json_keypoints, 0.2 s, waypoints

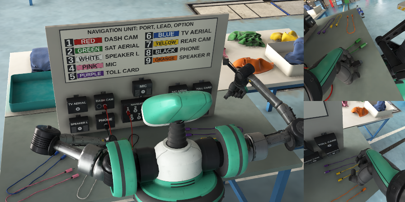R 458 -388 264, 11 40 -91, 62 -74 -26, 12, tips 17 28 106, 18 66 107, 6 43 75, -10 40 66, -21 39 60. L 312 76 -5, -38 -8 -92, -20 98 0, 5, tips 20 -32 106, 18 -61 107, 7 -43 68, -10 -40 61, -21 -40 55. Base. Camera -889 367 1272, 79 -23 -57, -25 -97 3
{"right": {"points": [445.4, -436.2, 372.7, 448.5, -376.0, 267.7, 468.1, -399.4, 259.6], "thumb": [17.1, 28.2, 106.2], "index": [17.5, 66.1, 107.4], "middle": [6.4, 43.5, 74.5], "ring": [-9.6, 40.0, 65.7], "little": [-21.4, 39.0, 60.1]}, "left": {"points": [357.5, 86.3, 105.9, 309.6, 88.7, -4.8, 314.8, 64.2, -4.8], "thumb": [19.7, -32.1, 106.0], "index": [18.1, -60.8, 106.9], "middle": [6.7, -43.5, 68.2], "ring": [-9.8, -39.8, 61.1], "little": [-21.0, -39.7, 55.1]}, "base": [0.0, 0.0, 0.000]}

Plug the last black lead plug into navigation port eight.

{"right": {"points": [445.8, -435.9, 372.6, 448.7, -375.6, 267.7, 468.6, -399.3, 259.5], "thumb": [17.1, 27.3, 106.4], "index": [17.3, 66.2, 106.9], "middle": [6.2, 43.3, 75.0], "ring": [-9.7, 40.7, 65.2], "little": [-21.3, 39.0, 60.2]}, "left": {"points": [357.6, 87.0, 102.6, 309.9, 87.2, -8.0, 314.1, 67.6, -8.0], "thumb": [19.9, -51.0, 95.2], "index": [22.3, -42.1, 95.8], "middle": [6.7, -43.5, 66.2], "ring": [-9.8, -39.9, 59.0], "little": [-20.8, -39.7, 53.8]}, "base": [0.1, 0.0, 0.000]}
